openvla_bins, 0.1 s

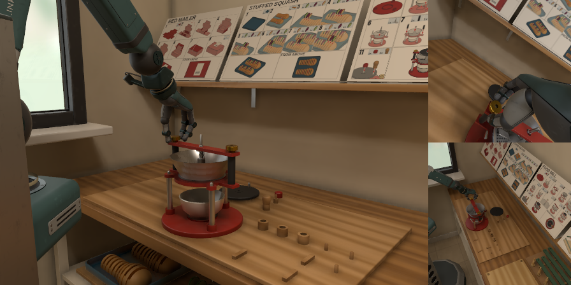R -102 -16 969, -10 94 32, 72 -15 68, 33, tips 15 23 124, 24 72 126, 6 71 125. Base. Camera 382, 0 -98 -18

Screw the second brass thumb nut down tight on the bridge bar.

128 128 128 124 120 120 88 128 128 128 128 128 128 128 128 128 128 128 128
